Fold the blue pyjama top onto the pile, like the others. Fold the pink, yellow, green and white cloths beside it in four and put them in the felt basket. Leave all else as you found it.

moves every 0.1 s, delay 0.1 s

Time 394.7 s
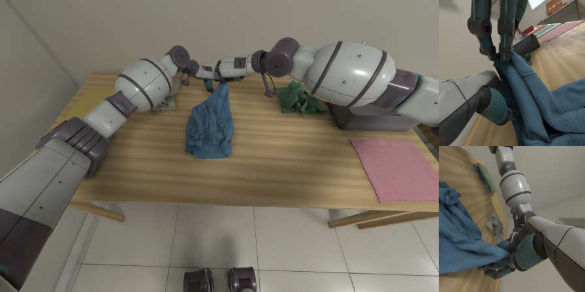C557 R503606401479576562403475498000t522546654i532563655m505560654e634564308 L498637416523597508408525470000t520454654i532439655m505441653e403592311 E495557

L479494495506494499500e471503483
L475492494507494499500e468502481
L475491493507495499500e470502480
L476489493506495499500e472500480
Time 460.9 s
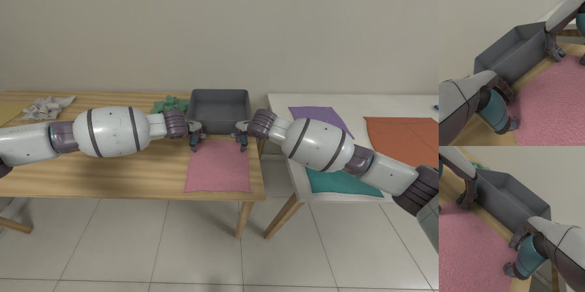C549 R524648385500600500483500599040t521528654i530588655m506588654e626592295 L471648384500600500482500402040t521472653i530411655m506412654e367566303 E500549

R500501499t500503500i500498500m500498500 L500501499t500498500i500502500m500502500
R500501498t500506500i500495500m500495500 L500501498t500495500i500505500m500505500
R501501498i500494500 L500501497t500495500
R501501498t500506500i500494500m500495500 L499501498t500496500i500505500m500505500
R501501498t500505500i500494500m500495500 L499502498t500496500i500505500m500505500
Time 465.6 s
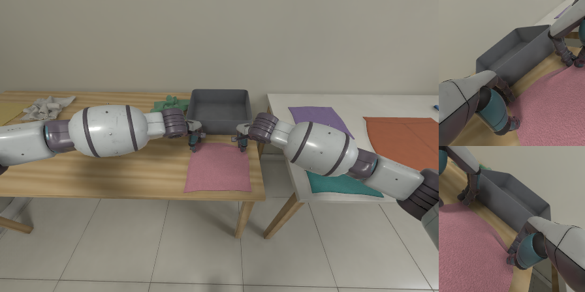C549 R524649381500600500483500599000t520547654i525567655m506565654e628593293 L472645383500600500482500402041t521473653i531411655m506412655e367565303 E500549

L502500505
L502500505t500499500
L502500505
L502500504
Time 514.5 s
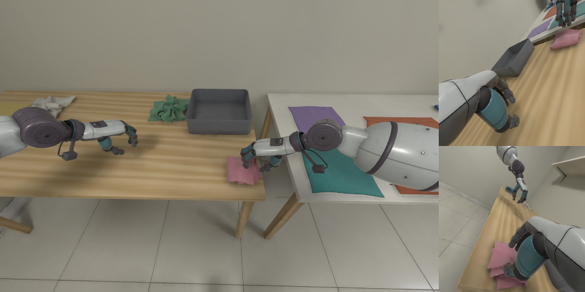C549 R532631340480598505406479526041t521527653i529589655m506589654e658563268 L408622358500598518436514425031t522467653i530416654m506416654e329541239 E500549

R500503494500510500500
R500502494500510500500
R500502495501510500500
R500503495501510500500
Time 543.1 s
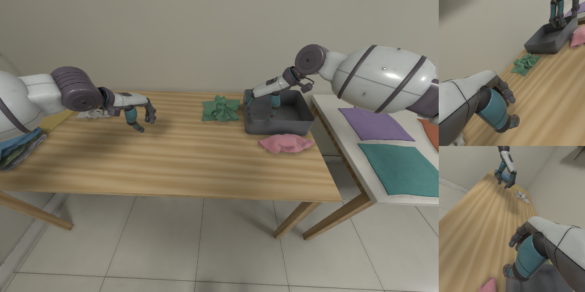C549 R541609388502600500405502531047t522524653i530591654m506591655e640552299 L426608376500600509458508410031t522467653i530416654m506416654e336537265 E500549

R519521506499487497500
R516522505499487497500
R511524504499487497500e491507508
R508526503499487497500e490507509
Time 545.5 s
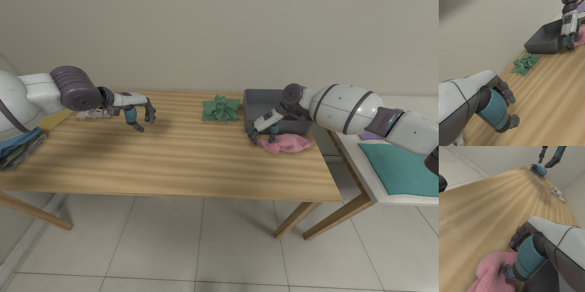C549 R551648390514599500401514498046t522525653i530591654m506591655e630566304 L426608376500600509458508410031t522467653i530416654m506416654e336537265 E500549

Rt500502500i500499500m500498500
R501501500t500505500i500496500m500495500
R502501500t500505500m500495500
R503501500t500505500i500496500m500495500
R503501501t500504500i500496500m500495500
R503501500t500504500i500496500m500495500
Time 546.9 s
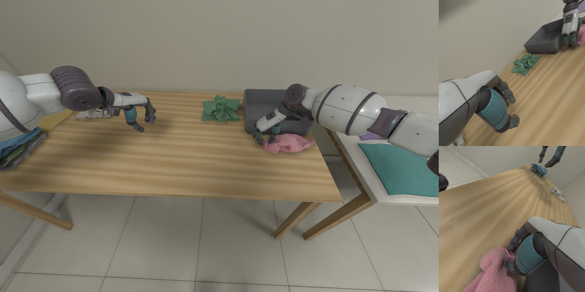C549 R554648390514599500401514498016t522538653i530577655m506573655e631566303 L426608376500600509458508410031t522467653i530416654m506416654e336537265 E500549

R503502500t500506500i500495500m500493499
R504502500t500506500i500494500m500493499
R504502500t499507499i500494499m500494499
R504503500t499502499i500493500m500498499
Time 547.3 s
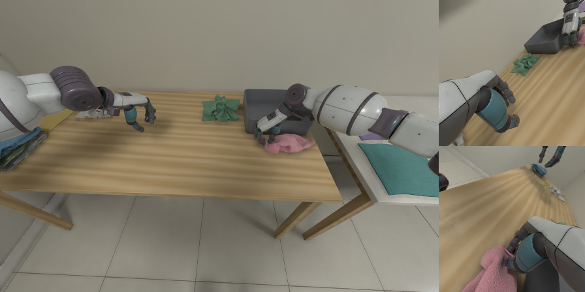C549 R555648390514599500401514498008t522542654i530572655m505568656e632566303 L426608376500600509458508410031t522467653i530416654m506416654e337537265 E500549

Ri500493500
R502503500i500493499
R502503500t500504499m501497499
Rt501515496i499491496m501494497
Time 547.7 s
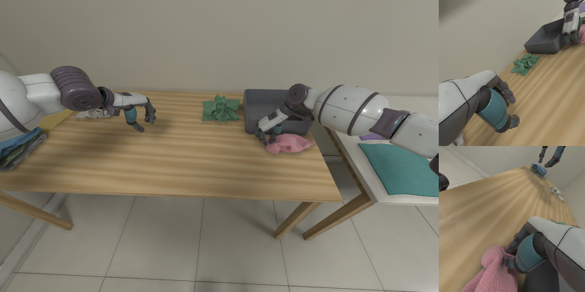C549 R556648390514599500401514498006t522541654i530566656m505567655e632566303 L426608376500600509458508410031t522467653i530416654m506416654e336537265 E500549

R501503500t502525492i499485494m501491496
Rt503532488i499481491m501488494
hold
hold
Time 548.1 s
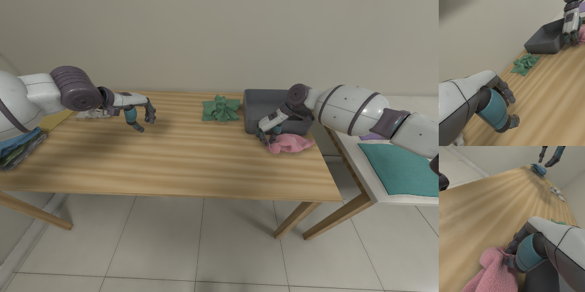C549 R556648390514599500401514498001t523543654i533564655m506566655e632567303 L426608376500600509458508410031t522467653i530416654m506416654e336537265 E500549

hold
hold
R499496498500499501500
R498489496500499502500
R497479495500500503500
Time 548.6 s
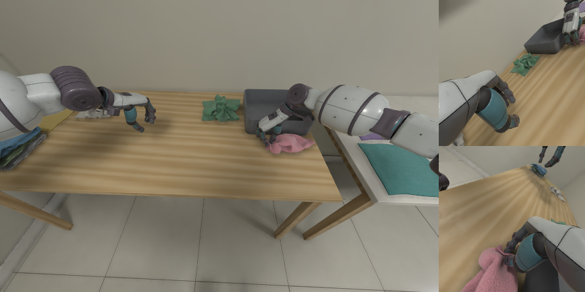C549 R556648390513599500401513498000t524544654i535563654m506563654e633566302 L426608376500600509458508410031t522467653i530416654m506416654e336537265 E500549

R495472495500500504500m500497499e508489495
R494469495500501505500m500497499e508488496
R492470495499502505500i493483493e507490496
R491471495499503504500
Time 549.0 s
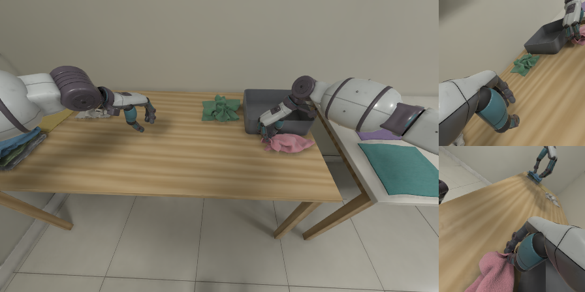C549 R554637388508600501400508498000t520551651i536563654m506558651e636563300 L426608376500600509458508410031t522467653i530416654m506416654e336537265 E500549

R489471496500504504500i494482492
R488472497500504504500t506524490i497480491m501496498
R486472496500504504500
R485472496500505504500e505492496
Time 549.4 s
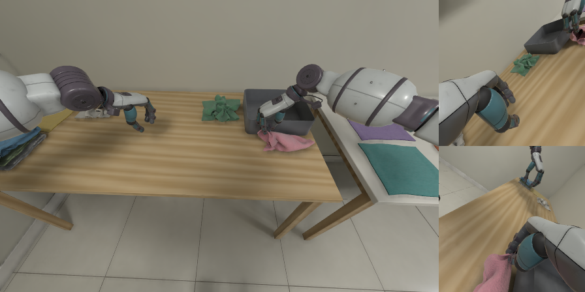C549 R550625386502600500400502503000t518550651i530564655m506559652e638559298 L426608376500600509458508410031t522467653i530416654m506416654e336537265 E500549

R485472496500505504500e504489498
R484472497500505505500
R484473497500505505500
R484474497501504504500
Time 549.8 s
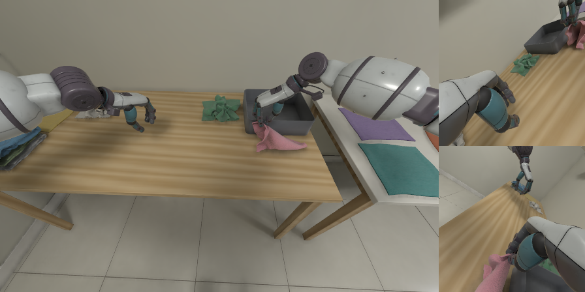C549 R543613384497600500401497511000t518550651i530564655m506559652e640556298 L426608376500600509458508410031t522467653i530416654m506416654e336537265 E500549

R485473497501504504500
R485472498500506504500e501489501
R484472499500507503500
R484473500501507502500
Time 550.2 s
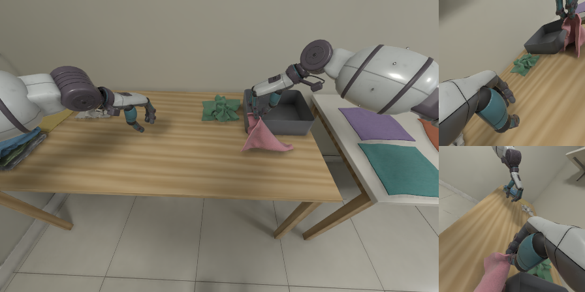C549 R536601383491600502402491518000t518550651i530564655m506559652e641552297 L426608376500600509458508410031t522467653i530416654m506416654e336537265 E500549

R484473500501507502500
R484472500501507502500
R484472501501507502500
R484473501500507502500e497486505
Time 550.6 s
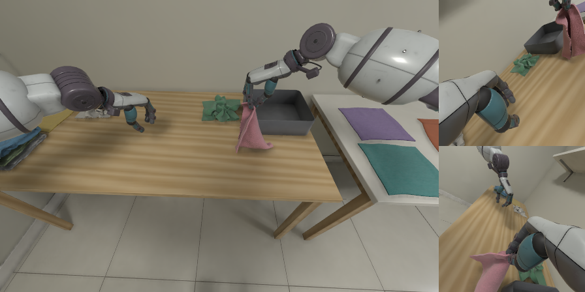C549 R529590383489599504405489528000t518550651i530564655m506559652e640548298 L426608376500600509458508410031t522467653i530416654m506416654e336537265 E500549

R484473502500507502500e497485505
R484473502501507502500e496486505
R484473503501507502500e495487506
R483473503501507502500e493487507
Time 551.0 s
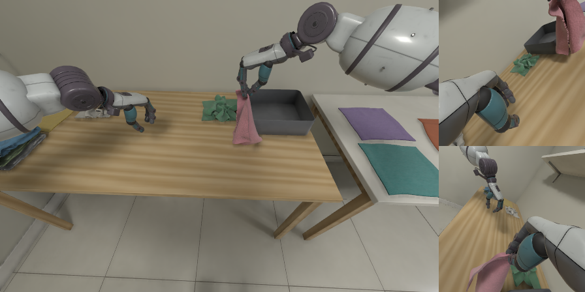C549 R522578384487599505409486538000t518550651i530564655m506559652e639542301 L426608376500600509458508410031t522467653i530416654m506416654e336537265 E500549

R483475503501507502500e493488507
R486478504501506502500
R491487503500504501500
R495492502
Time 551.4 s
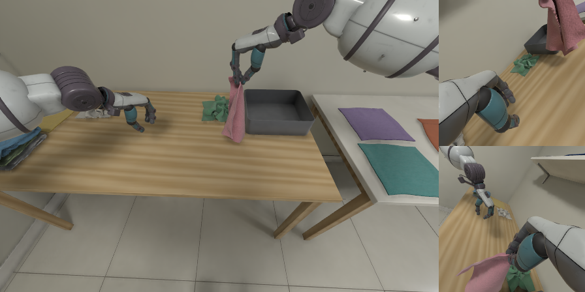C549 R515568386485599508413483547000t518550652i530564655m506559652e636537304 L426608376500600509458508410031t522467653i530416654m506416654e337537265 E500549

hold
hold
hold
hold
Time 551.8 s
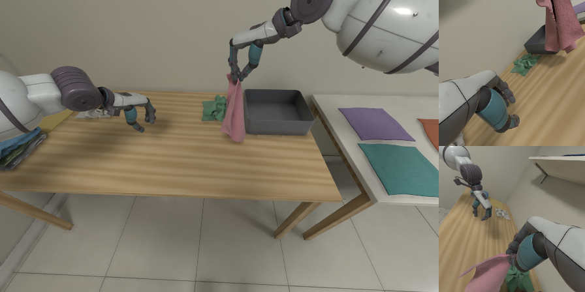C549 R514566386485599508414483548000t518550652i530564655m506559652e635536305 L426608376500600509458508410031t522467653i530416654m506416654e336537265 E500549

hold
hold
hold
hold
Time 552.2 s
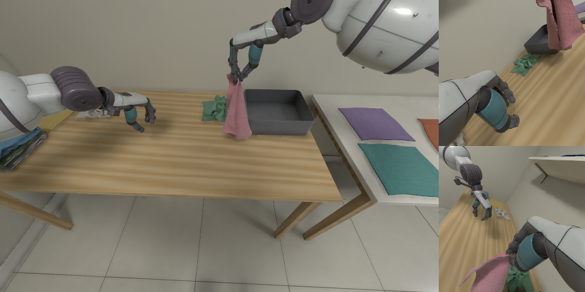C549 R514566386485599508414483548000t518550652i530564655m506559652e635536305 L426608376500600509458508410031t522467653i530416654m506416654e336537265 E500549

hold
hold
hold
hold
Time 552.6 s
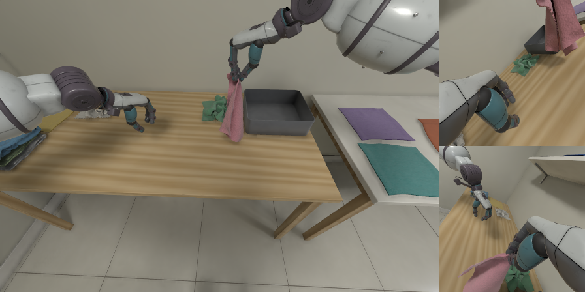C549 R514566386485599508414483548000t518550652i530564655m506559652e635536305 L426608376500600509458508410031t522467653i530416654m506416654e336537265 E500549

hold
hold
hold
hold
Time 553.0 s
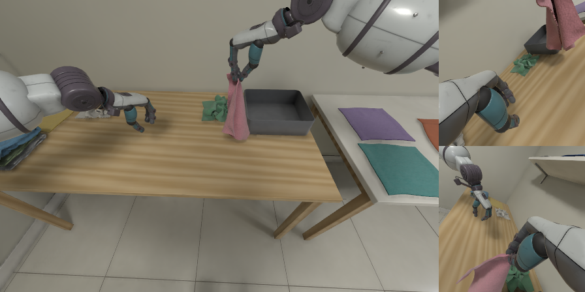C549 R514566386485599508414483548000t518550652i530564655m506559652e635536305 L426608376500600509458508410031t522467653i530416654m506416654e336537265 E500549

hold
hold
hold
hold
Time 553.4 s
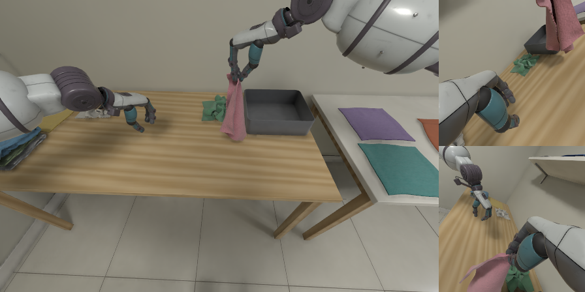C549 R514566386485599508414483548000t518550652i530564655m506559652e635536305 L426608376500600509458508410031t522467653i530416654m506416654e336537265 E500549

hold
hold
hold
hold
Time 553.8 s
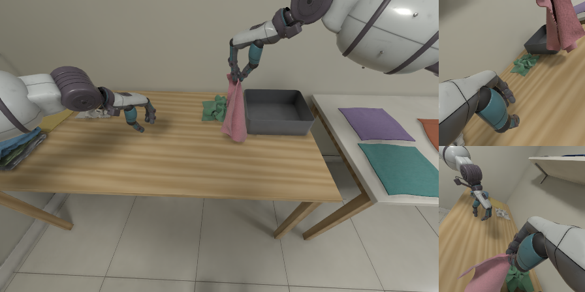C549 R514566386485599508414483548000t518550652i530564655m506559652e635536305 L426608376500600509458508410031t522467653i530416654m506416654e336537265 E500549

hold
hold
hold
hold
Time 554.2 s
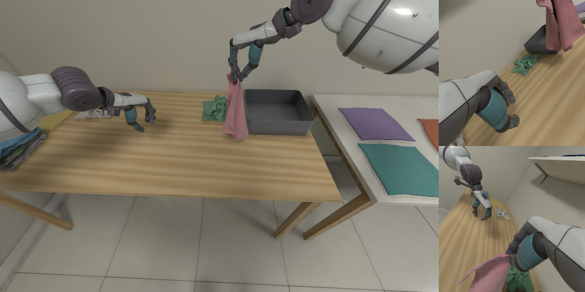C549 R514566386485599508414483548000t518550652i530564655m506559652e635536305 L426608376500600509458508410031t522467653i530416654m506416654e336537265 E500549

hold
hold
hold
hold
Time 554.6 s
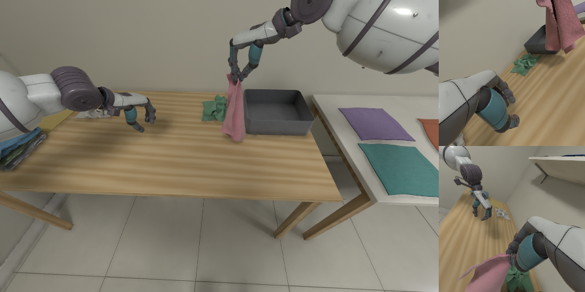C549 R514566386485599508414483548000t518550652i530564655m506559652e635536305 L426608376500600509458508410031t522467653i530416654m506416654e336537265 E500549

hold
hold
hold
hold
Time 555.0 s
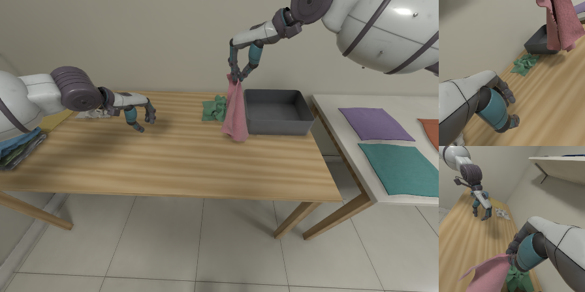C549 R514566386485599508414483548000t518550652i530564655m506559652e635536305 L426608376500600509458508410031t522467653i530416654m506416654e336537265 E500549

hold
hold
hold
hold
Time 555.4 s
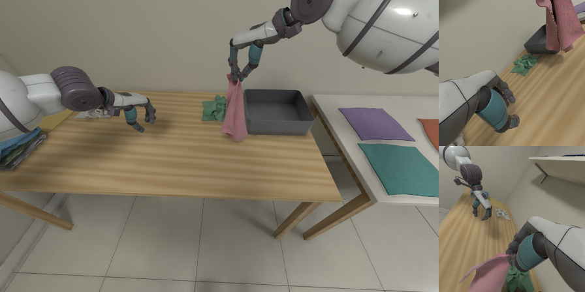C549 R514566386485599508414483548000t518550652i530564655m506559652e635536305 L426608376500600509458508410031t522467653i530416654m506416654e336537265 E500549

hold
hold
hold
hold
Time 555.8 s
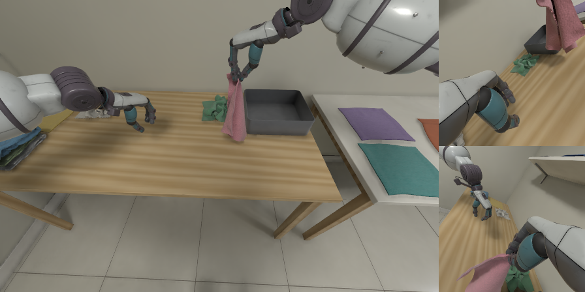C549 R514566386485599508414483548000t518550652i530564655m506559652e635536305 L426608376500600509458508410031t522467653i530416654m506416654e336537265 E500549

hold
hold
hold
hold
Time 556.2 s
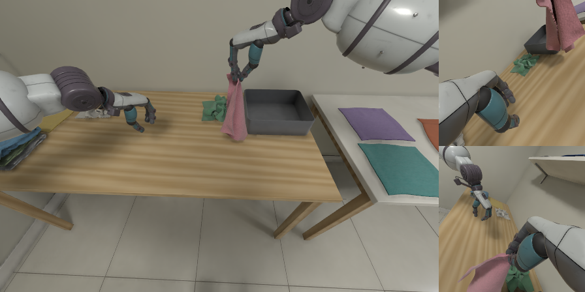C549 R514566386485599508414483548000t518550652i530564655m506559652e635536305 L426608376500600509458508410031t522467653i530416654m506416654e336537265 E500549

hold
R499499501 L506498498501501501500t500503500i500497500m500497500
R497499503 L512496496503502502500t500505500i500496500m500495500
R495500505 L519493493505504504500
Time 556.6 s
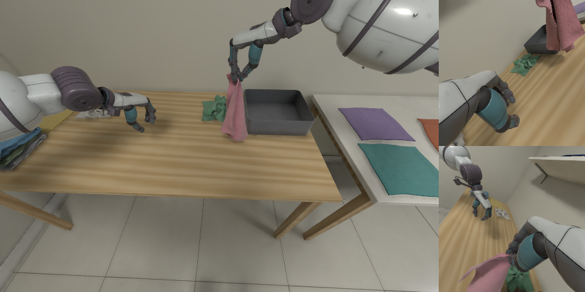C549 R514566386485599508414483548000t518550652i530564655m506559652e635536305 L427608375499600509457508410031t522468653i530416654m506416654e337537265 E500549

R493501507 L523492492506505505500
R492500507 L526492491506505505500
R492500507 L526493491506505505500
R493500507 L525492492506505506500
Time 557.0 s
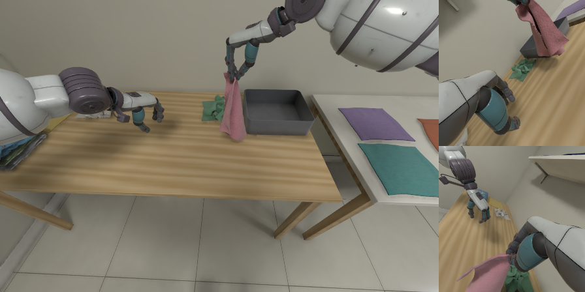C549 R511566389485599508414483548000t518550652i530564655m506559652e632536308 L436605373494598518451512414040t521472653i530412654m506412654e338538268 E500549

R493500508 L525492492506505505500e508496514
R493499508 L524493493506506505500
R492499507 L524493494506506505500
R492500507501501500500 L523495495506505505500
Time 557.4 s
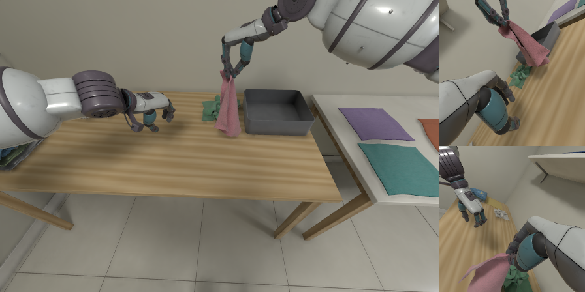C549 R508566392485599508414483548000t518550652i530564655m506559652e628536311 L447601370488595527443516419040t521472653i530412654m506412654e341537274 E500549

R492500507 L523495496506505505500
R493500507 L522495497505505506500
R494500506 L522495498505505507500e514496521
R495500505e495497504 L522495498505504507500e515494522
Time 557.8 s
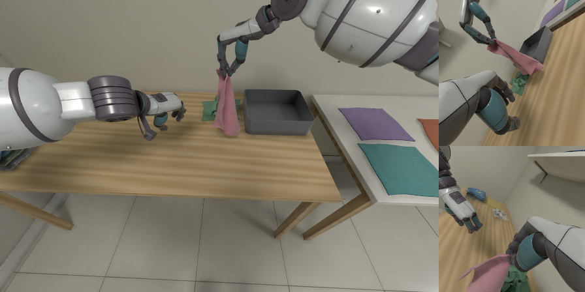C549 R504566395485599509414483549000t518550652i530564655m506559652e625536313 L456599368483592536436517425040t521472653i530412654m506412654e345537281 E500549

R496500504e496496503 L522496498505503508500
R497499503 L520495499504502508500
R497500503 L520496499504502508500
R496500504 L519496499504502508500
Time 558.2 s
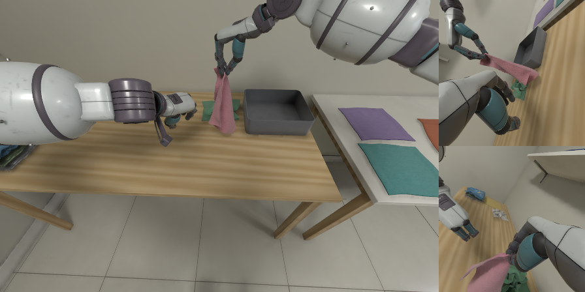C549 R503565397485599509414483549000t518550652i530564655m506559652e623535314 L465597368474586543431515429040t521472653i530412654m506412654e351535290 E500549

R496500504 L519497499504502509500
R496500504 L519497499504502509500
R496500503 L519497499504503509500e524493523
R496499503 L519497499504503508500e523492521
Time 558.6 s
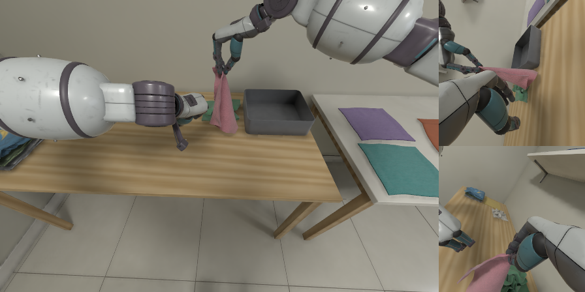C549 R501566399485599509414483549000t518550652i530564655m506559652e622535316 L472595368465580549427510432040t521472653i530412654m506412654e360533300 E500549

R496499503 L520498500504502508500e524493522
R496499504 L521498500504502509500e526494523
R497501504 L521500500504502509500e529495523
R497500504 L522500501504502508500e528495521
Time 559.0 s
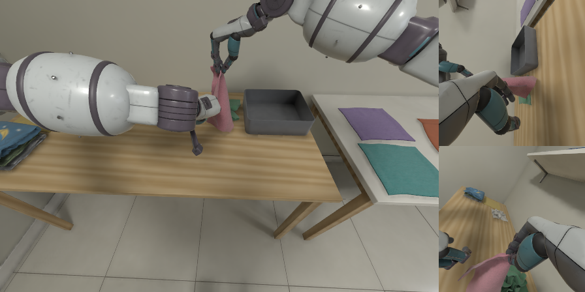C549 R499565400485598509414483549000t518550652i530564655m506559652e620535317 L480593368458572555424505436040t521472653i530412654m506412654e371530310 E500549

R497500503 L523500501504502507500e529496520
R497499502 L524500503e528497518
R498501501 L525502504501501502500
R498499502 L526501507
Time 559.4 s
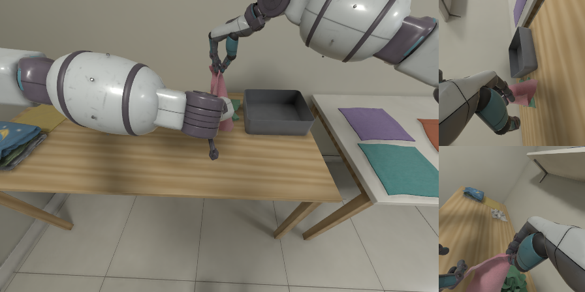C549 R498566402485599509414483549000t518550652i530564655m506559652e618535318 L490594369453565560422500438040t521472653i530412654m506412654e383529319 E500549

L526501509
R499500501 L522502508
R499500501 L516502505e517500508
R499500500 L508501502
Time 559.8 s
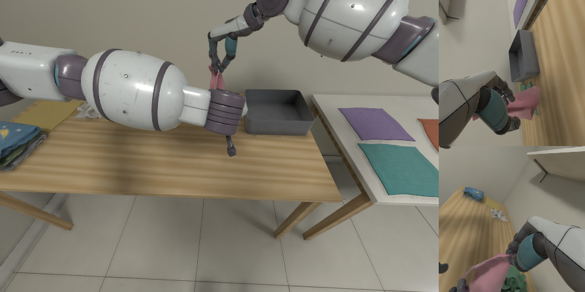C549 R497566402485598509414483549000t518550652i530564655m506559652e617535318 L500594372452564560422500438040t521472653i530412654m506412654e393530324 E500549

hold
hold
hold
hold
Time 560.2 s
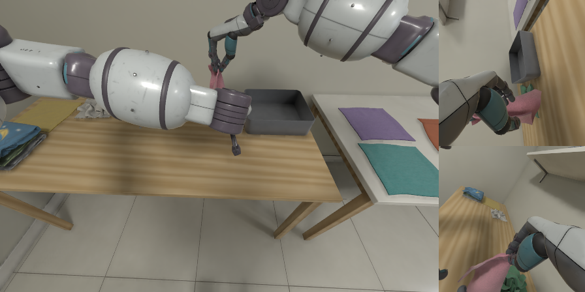C549 R497565402485598509414483549000t518550652i530564655m506559652e617535319 L502594373452564560422500438040t521472653i530412654m506412654e396530325 E500549

hold
hold
hold
hold
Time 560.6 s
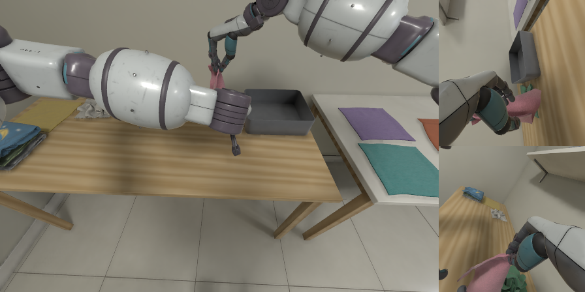C549 R497565402485598509415483549000t518550652i530564655m506559652e617535319 L502594373453564560421500438040t521472653i530412654m506412654e395530325 E500549

hold
hold
hold
L498502503
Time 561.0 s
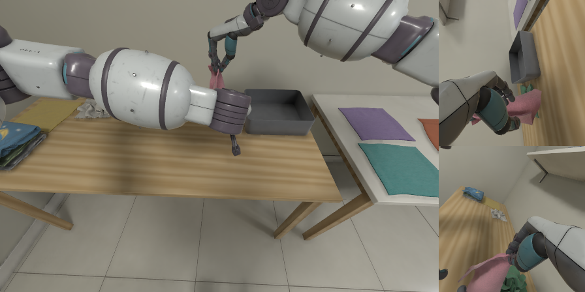C549 R497565402485598509415483549000t518550652i530564655m506559652e617535319 L502594373453564560421500438040t521472653i530412654m506412654e395530325 E500549

L496505505
L493509507
L491511510
L490512511
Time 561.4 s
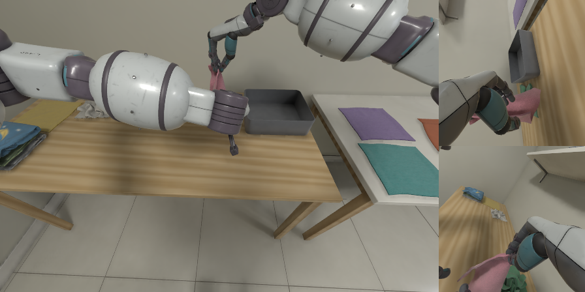C549 R497565402485598509415483549000t518550652i530564655m506559652e617535319 L501596375453564560421500438040t521472653i530412654m506412654e394531325 E500549

L490512511
L490512510
L491511510e495502497
L491512510
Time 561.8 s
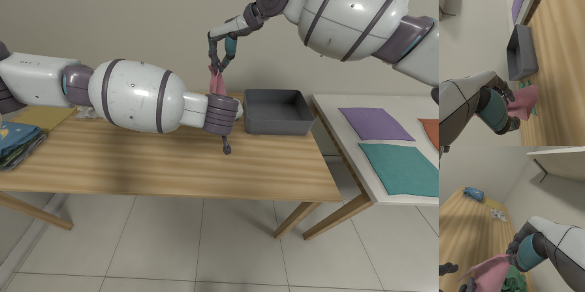C549 R497565402485598509415483549000t518550652i530564655m506559652e617535319 L497601379453564560422500438040t521472653i530412654m506412654e391534323 E500549

L491511510
L492510508
L494506506
L497504503
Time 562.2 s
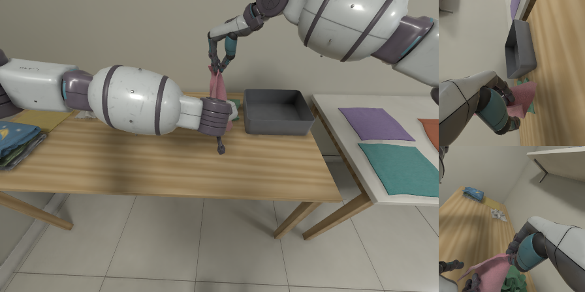C549 R497565402485598509415483549000t518550652i530564655m506559652e617535319 L493606383452564560422500438040t521472653i530412654m506412654e388536322 E500549

hold
hold
hold
hold
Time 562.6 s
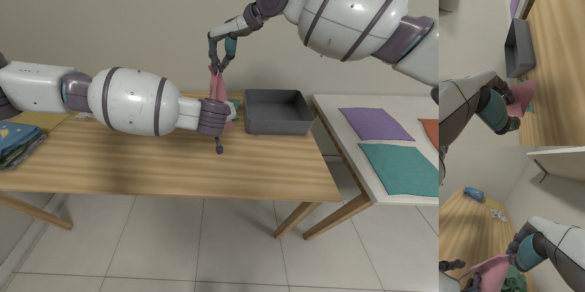C549 R497565402485598509415483549000t518550652i530564655m506559652e617535319 L492607384453564560421500438040t521472653i530412654m506412654e388537322 E500549

hold
hold
hold
hold
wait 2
